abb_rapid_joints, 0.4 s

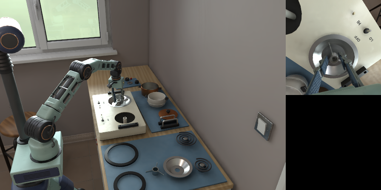R joints -45 55 6 58 -4 62 -11, 482 505 81, 5 9 -99, -87 50 0, 44. Torso joints 353. Base. Camera 253 -1064 1009, 22 84 -49, 97 -25 0
MoveAbsJ [-44.8,54.7,5.9,57.5,-3.8,62.3,-10.7], vmax, fine, tool0;
g_MoveTo 43.7;
Set_torso [353.5];
Set_base [0.0,0.0,0.0];

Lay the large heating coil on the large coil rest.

MoveAbsJ [-43.9,51.0,3.1,59.6,-1.0,62.9,-10.7], vmax, fine, tool0;
g_MoveTo 83.7;
Set_base [0.0,0.2,0.0];
